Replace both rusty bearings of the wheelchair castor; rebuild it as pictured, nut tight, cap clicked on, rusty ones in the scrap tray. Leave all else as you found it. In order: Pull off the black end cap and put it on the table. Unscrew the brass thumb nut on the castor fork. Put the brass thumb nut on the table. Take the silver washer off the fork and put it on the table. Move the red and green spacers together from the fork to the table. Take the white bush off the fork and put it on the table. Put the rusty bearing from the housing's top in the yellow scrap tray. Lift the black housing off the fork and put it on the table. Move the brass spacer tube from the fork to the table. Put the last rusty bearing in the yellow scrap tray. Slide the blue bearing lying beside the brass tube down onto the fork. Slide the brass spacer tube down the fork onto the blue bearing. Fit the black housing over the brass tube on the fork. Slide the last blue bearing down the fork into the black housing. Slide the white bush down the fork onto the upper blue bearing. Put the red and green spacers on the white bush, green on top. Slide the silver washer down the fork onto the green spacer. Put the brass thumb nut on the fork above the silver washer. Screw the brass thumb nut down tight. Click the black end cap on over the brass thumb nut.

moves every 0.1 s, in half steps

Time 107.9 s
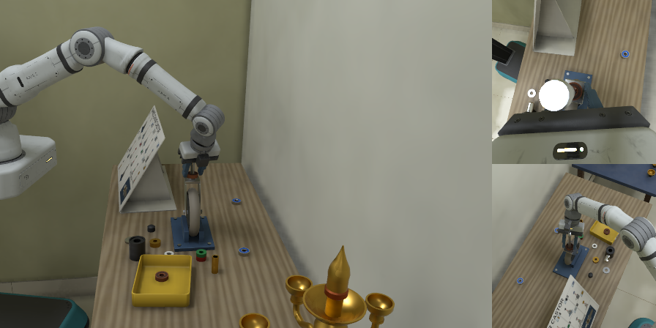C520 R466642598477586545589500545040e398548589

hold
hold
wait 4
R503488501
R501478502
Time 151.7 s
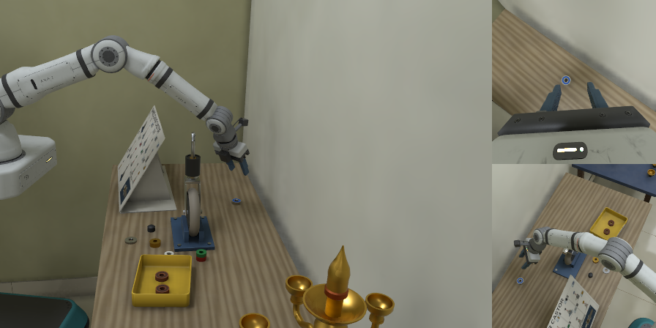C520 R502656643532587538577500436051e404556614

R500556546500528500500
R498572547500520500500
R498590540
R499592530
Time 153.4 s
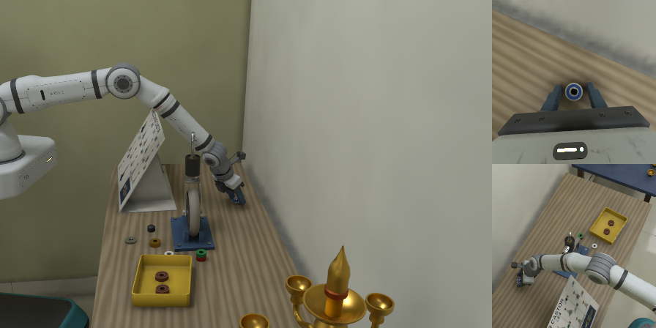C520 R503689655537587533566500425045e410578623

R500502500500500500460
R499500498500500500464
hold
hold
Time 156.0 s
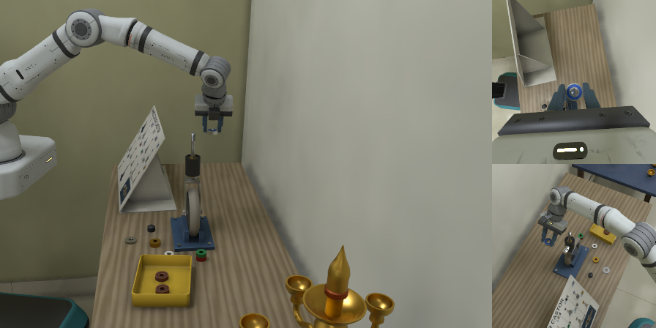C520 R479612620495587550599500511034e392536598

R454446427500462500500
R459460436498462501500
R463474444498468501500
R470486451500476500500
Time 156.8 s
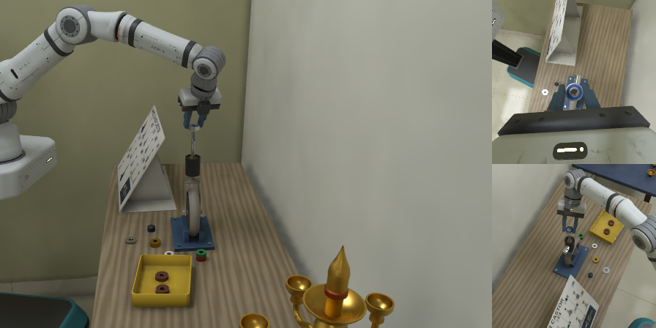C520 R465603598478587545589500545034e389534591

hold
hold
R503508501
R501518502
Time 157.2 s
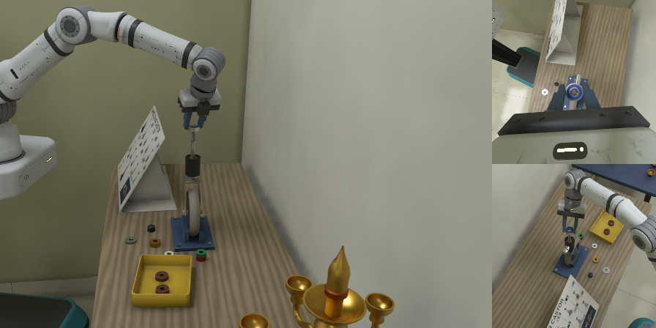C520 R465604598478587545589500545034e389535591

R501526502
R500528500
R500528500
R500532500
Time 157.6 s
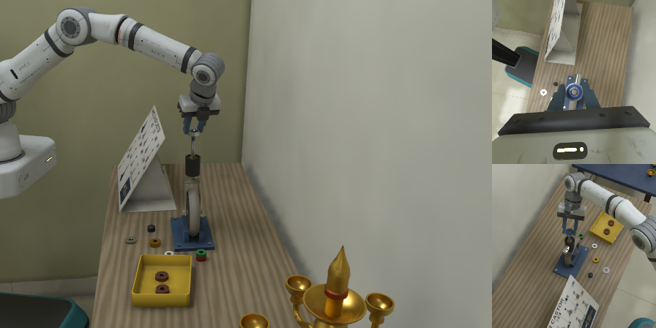C520 R465608599479587545589499545034e389535591

R500530500
hold
R500520500
hold
R500516500
R500508500
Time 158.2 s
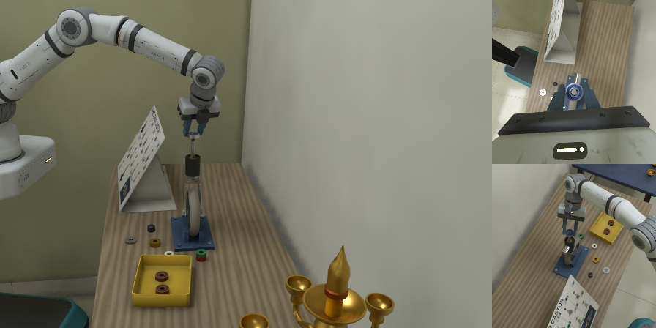C520 R465609598479587545589499545034e390536591

R500502500499500503512
R500500500
hold
hold
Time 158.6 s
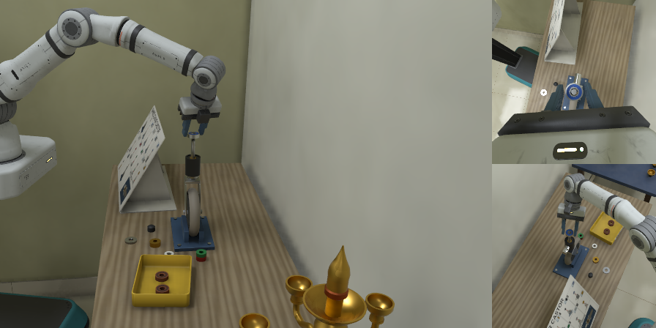C520 R465609598478587545589500545045e390536591

hold
hold
R500498500
R502486499
R501474497500500500476
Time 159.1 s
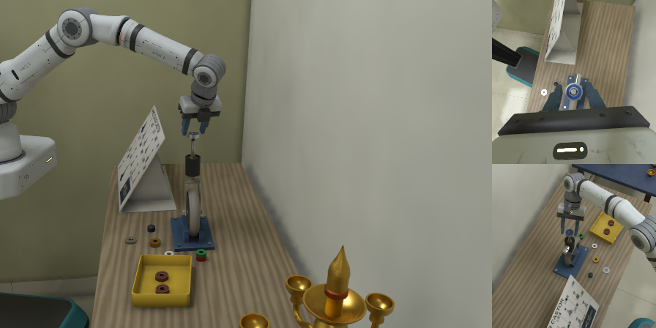C520 R466608598478587545589500545046e390536591

R499478498
R499490498
R500498500
hold
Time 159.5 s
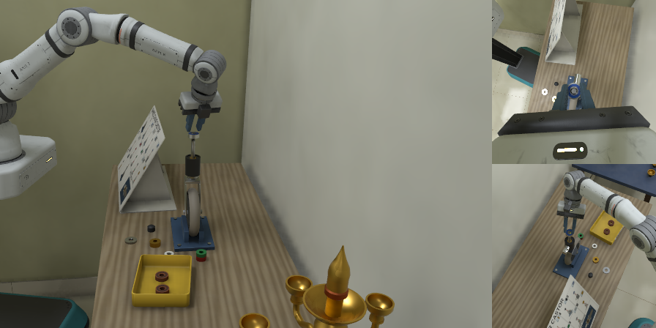C520 R466605598478587545589500545022e389536591

hold
R498502501
R500520500
R500540500
R500562500
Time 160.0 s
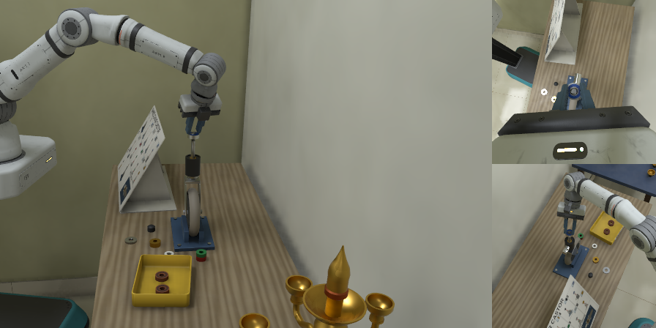C520 R466608598478587545589500545022e390536591

R500588500
R501594502
R501582502
R501562502
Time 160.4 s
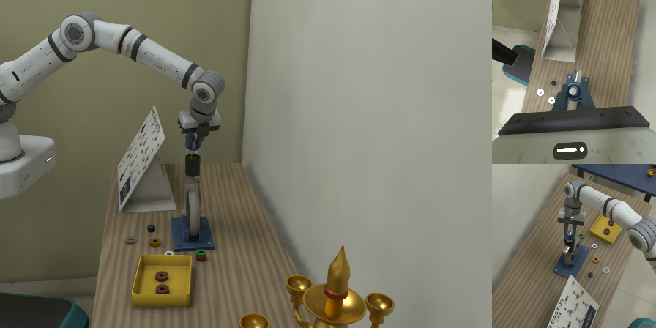C520 R466620598478587545589500545022e393540590

R501550502500498500500
R500536500500488500500
R500528500498478501500
R500528500499492503500
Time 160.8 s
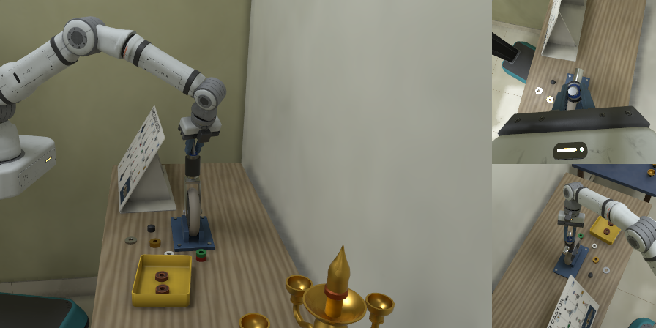C520 R465623598475586544586499551022e394542590

R503528501498516501500
R503526501500532500500
R503526501498532501500
R501526502499508503500
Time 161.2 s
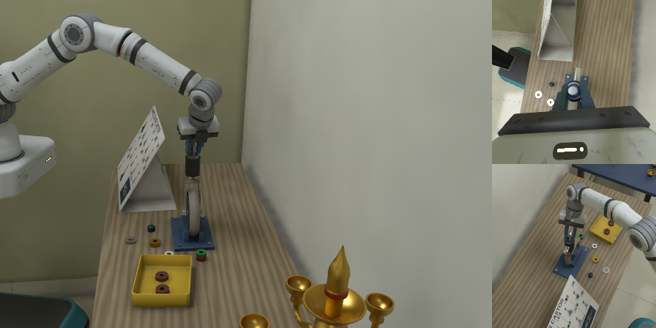C520 R466623598482586547593499538022e392539589

R499526503499486503500
R499524503499482503500
hold
hold
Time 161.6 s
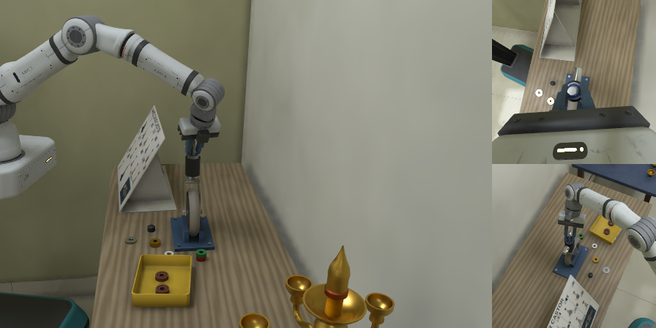C520 R466624598478586545590500544022e393541590

R500508500
R501492497
R511474482
R517458461499500498521
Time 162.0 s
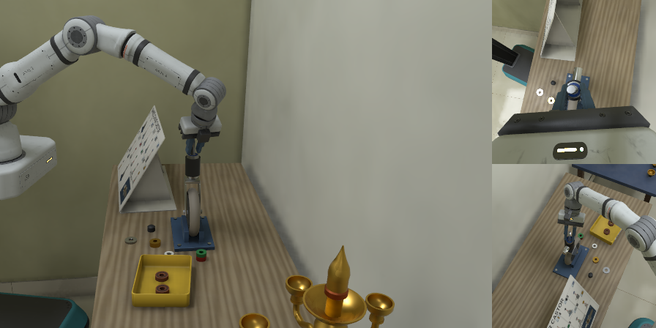C520 R467622597477586545590500544022e393541589

R515462441499504498500
R507478431500508500500
R489512426500516500500
R471548427500522500500
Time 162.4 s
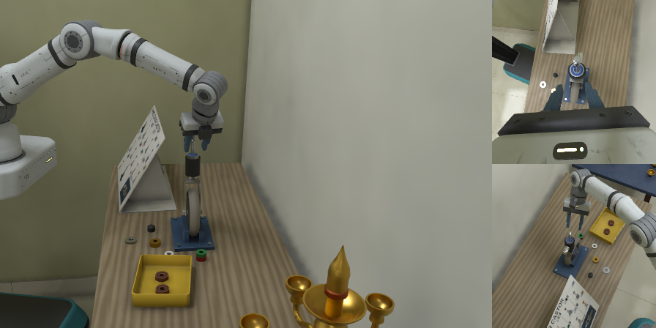C520 R468618584481587546592500539043e393543583

R462578432500526500500
R465590438500528500500
R469598443500530500500
R473602448500532500500
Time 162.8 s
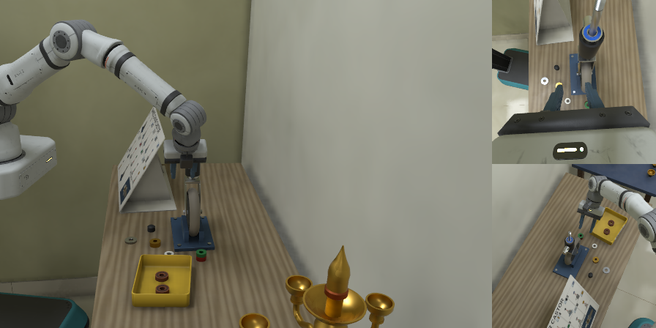C520 R461635571490586549598500520043e390543574

R475606453500532500500
R478608457498532501500
R483610466498526501500
R485612473499520498500
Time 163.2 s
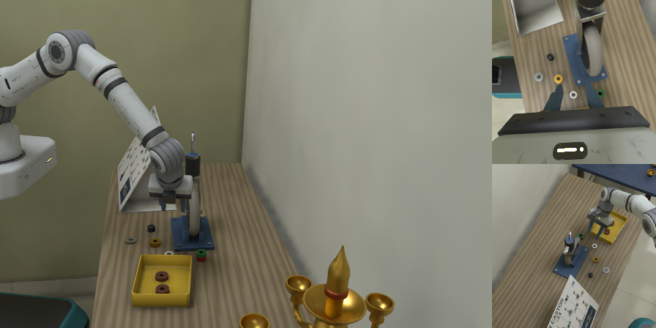C520 R456657562500586550600500499043e390549567

R490614482499512498500
R494606487
R498582494
R499554498
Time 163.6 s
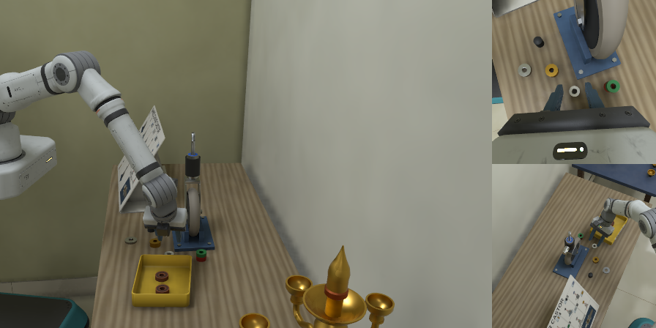C520 R455678559503586550600500494043e395562562

R500526500
R500510500
R500502500
hold
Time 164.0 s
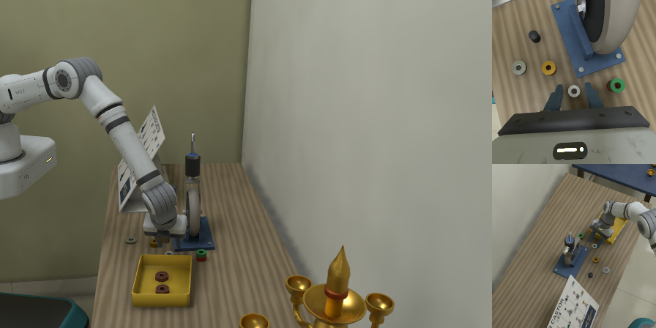C520 R455682559504587550600500494043e395564561

hold
R500512500
R500526500
R498532501
R498526501500500500460
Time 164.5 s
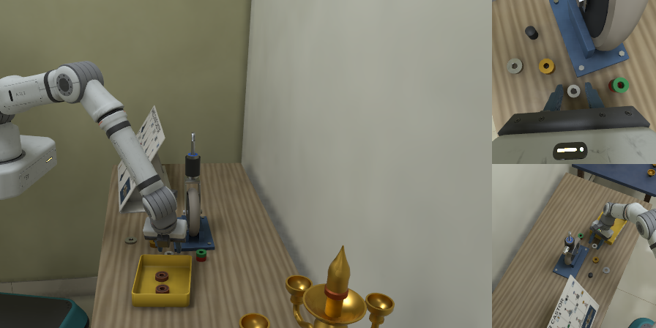C520 R455685559503587550600500494043e396567561

R500516500500500500460
R500506500500500500460
R500502500
hold
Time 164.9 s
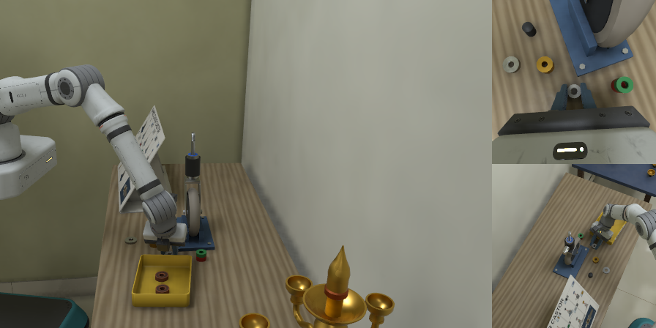C520 R455688559503586550600500494024e397569561

hold
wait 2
R500478500
R500452500
R500418500
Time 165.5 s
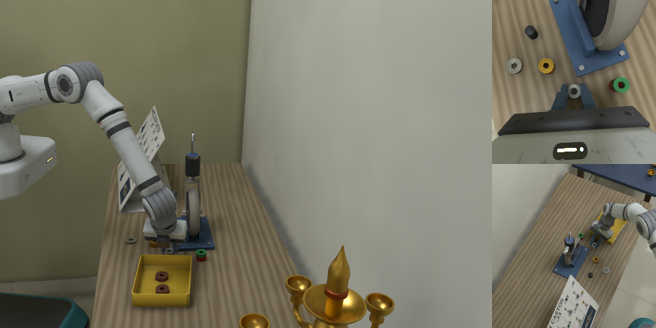C520 R455685559503586550600500494024e396565561

R499398503
R501384504
R501382510
R504382518501498502500
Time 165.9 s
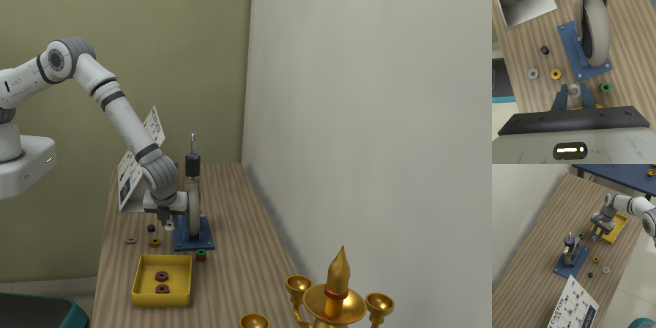C520 R455662560504587550600499494024e390550565

R507384527501494502500
R509388535500484500500
R511390543500476500500
R512394551500472500500
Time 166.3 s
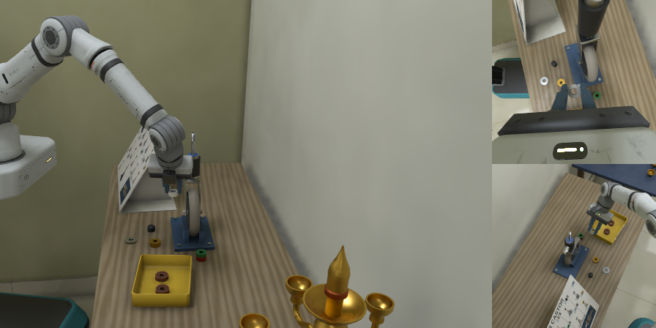C520 R457638567499587550600500503024e386539572

R514396556501472502500
R515398560503472501500
R517400560502472499500
R516402562500468500500
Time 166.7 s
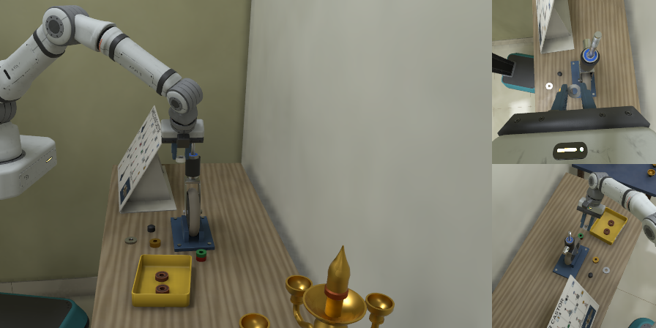C520 R459620577490587549598500520024e385534580

R516406562500466500500
R517414566500474500500
R519426565503484501500
R516456558503488501500
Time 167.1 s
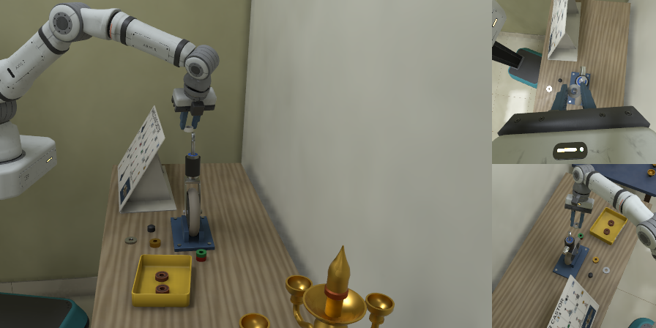C520 R463600591480587545591500540024e386533588

R515490546500490500500
R509522529
R504534513
R501528502
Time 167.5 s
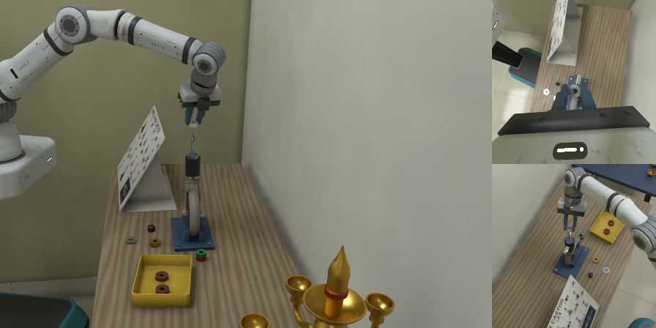C520 R465601598478587544590500545024e389534591

hold
R498500501
R498498501
R500500500
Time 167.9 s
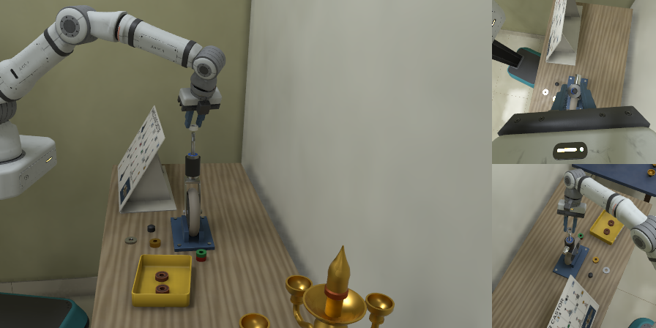C520 R465603598478587544590500544024e389535591

R500510500
R500522500
R500540500
R500554500
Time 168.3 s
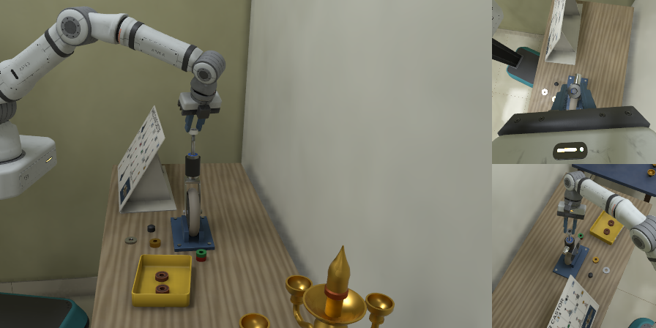C520 R465607598478587545590500544024e390536591

R500566500
R500570500
R500556500
R500536500
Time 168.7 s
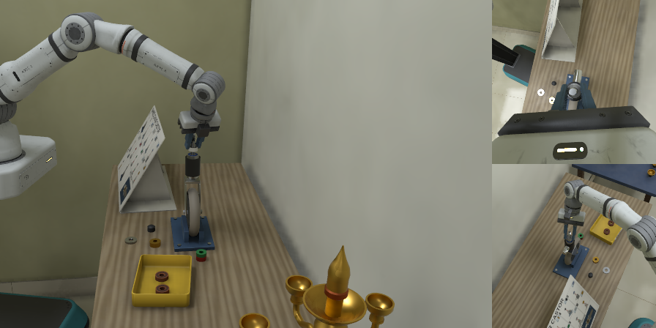C520 R465619598478587545590500544024e392539590

R500516500
R500506500500500500519
hold
hold
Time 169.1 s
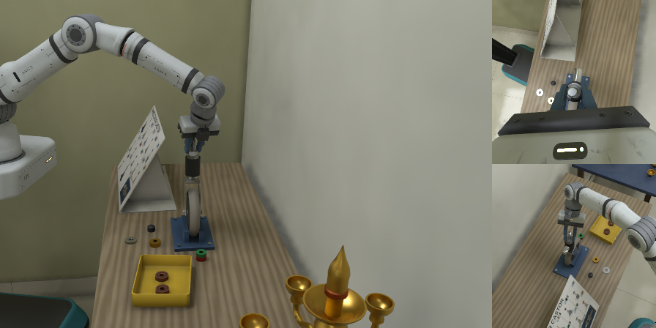C520 R466623598478587545590500544031e393540590

hold
hold
hold
hold
hold
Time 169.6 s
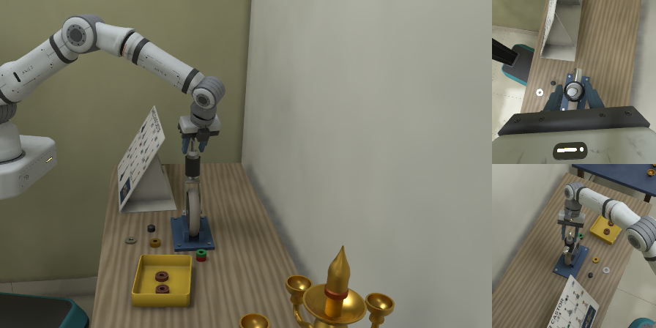C520 R466623598478587545590500544043e393540590

R506484486
R513470469500500500503
R523462447
R526468437500502500500
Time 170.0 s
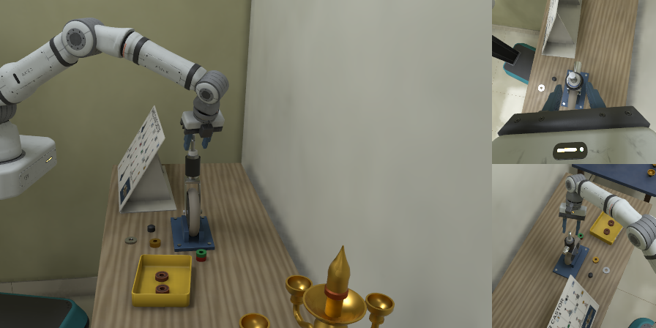C520 R469617591478587545590500544046e394542587

R525500433500506500500
R518536438500512500500
R515572441500514500500
R514590445500516500500
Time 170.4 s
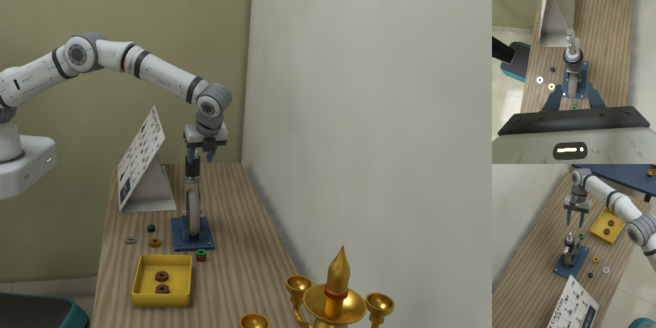C520 R473625578481587546593500537046e397551580

R513604448500520500500
R513606450500524500500
R512606452499524498500
R511606455499522498500
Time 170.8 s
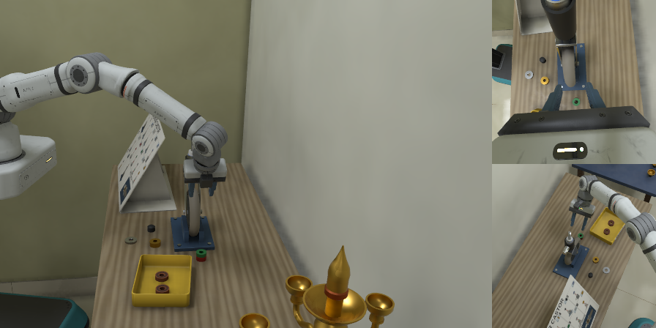C520 R475647568489587549598500522046e400563573

R511606457500524500500
R510608459500526500500
R510606465499518498500
R506598473499510498500
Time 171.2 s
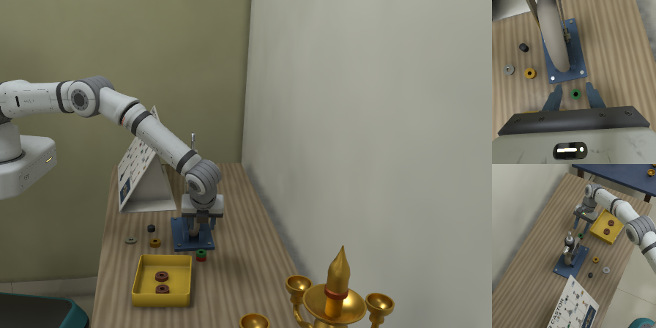C520 R477669561496586550600500508046e402577567

R503576484
R501552491
R501526497
R500512500
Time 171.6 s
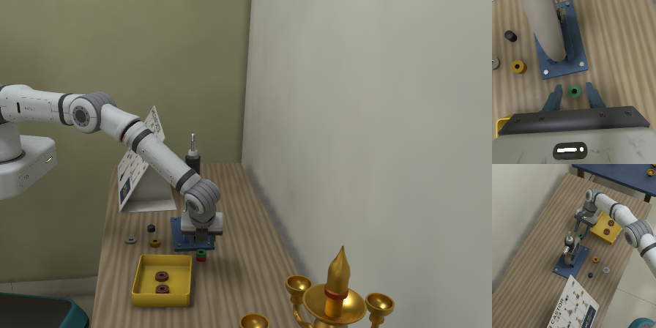C520 R478679559497586550600500507046e403587565

hold
hold
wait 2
R500518500
R498538501
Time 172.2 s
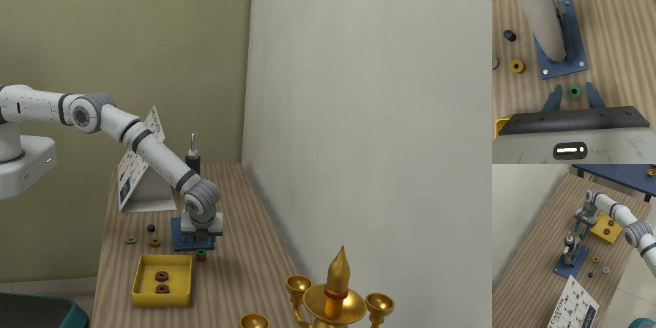C520 R478680559497587550600500507046e404588565

R498548501
R500538500500500500460
R500524500500500500460
R500510500500500500460
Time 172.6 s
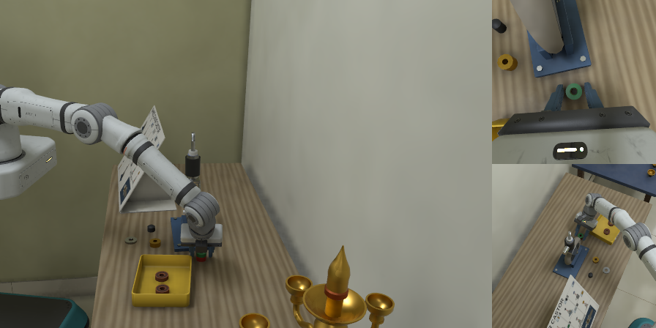C520 R478688559497586550600500507036e404595564

R500500500500500500464
R500498500
hold
hold
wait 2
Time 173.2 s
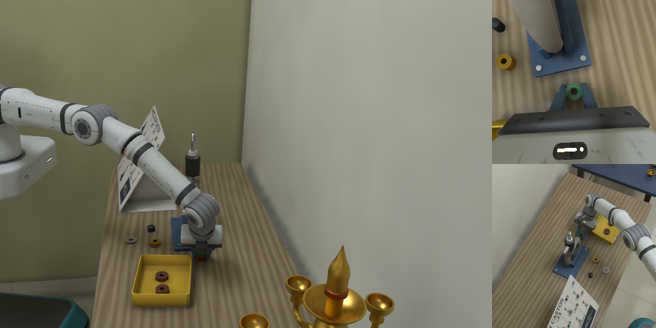C520 R478688559497586550600500507028e404596564

R498478501
R498452501
R500418500
R498398501
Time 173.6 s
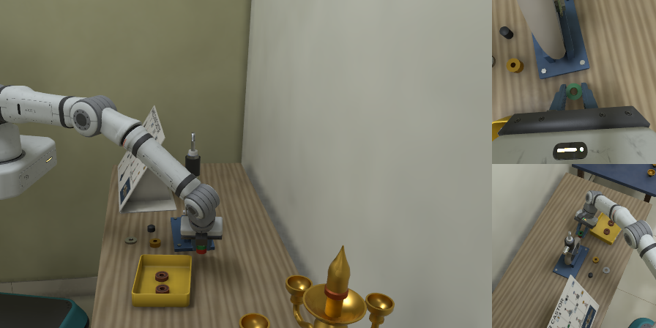C520 R477680559497587550600500507028e404588565

R499384504
R497382509
R495382518500498500500
R491384526500496500500
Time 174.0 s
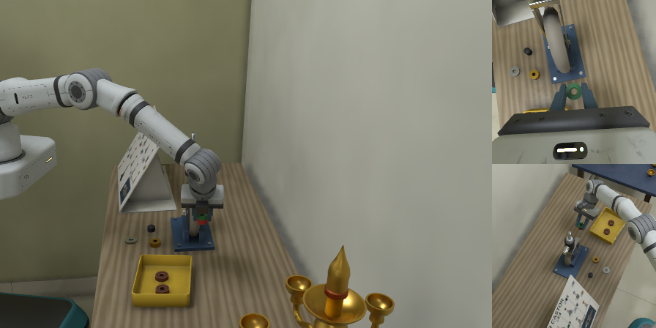C520 R477656561497587550600500507028e400570567

R488386535500488500500
R484390543501482502500
R482394550501478502500
R482396556501480502500
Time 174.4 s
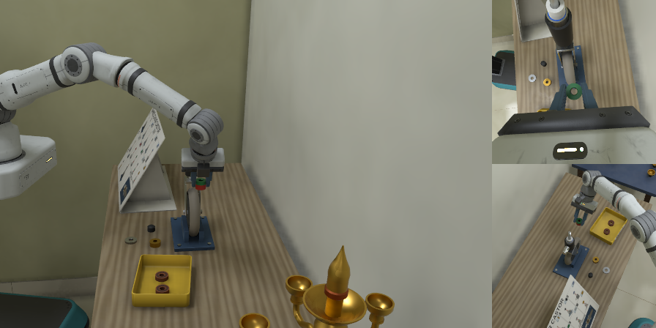C520 R474634569491587549598500518028e397555573

R481398559500480500500
R480400561500478500500
R480402563500476500500
R478404564501474502500
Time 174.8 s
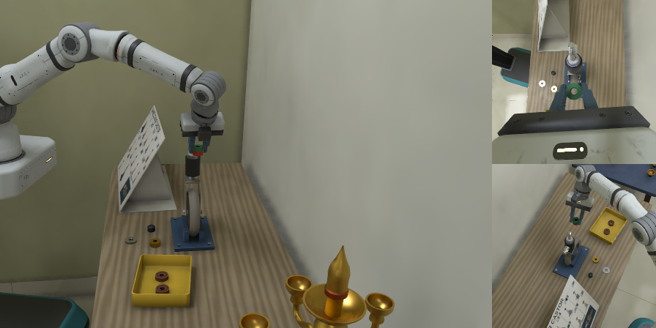C520 R470613581484587547595500532028e393543581

R479410567501480502500
R479422567500486500500
R483456558502492499500
R485492547502494499500
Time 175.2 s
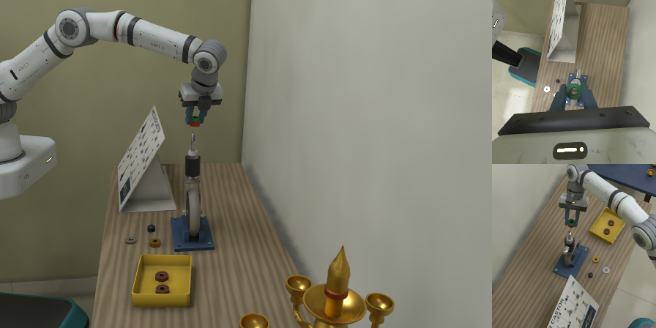C520 R466598594479587545590500543028e389535589

R494524527501496502500
R496532514
R499526504
hold
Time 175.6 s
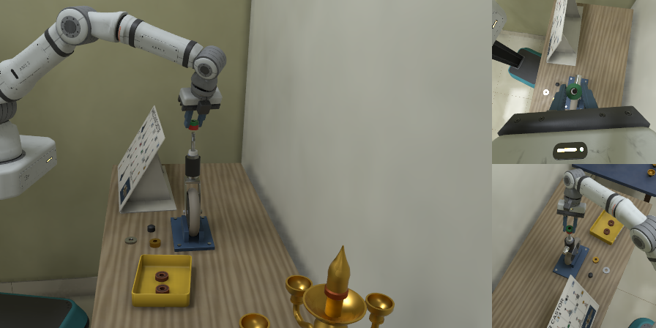C520 R465603598477587545590501545028e389535591

hold
hold
R497508499
R497520499
